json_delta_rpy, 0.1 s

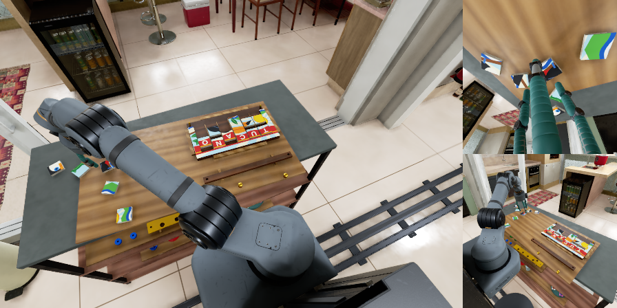R 638 416 65, 25 3 -97, -96 -15 -25, 71. Base. Camera 6 142 766, 52 -22 -82, -39 -92 0

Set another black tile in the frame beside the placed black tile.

{"arm": {"position": {"x": -0.4, "y": 1.4, "z": -0.6}}}
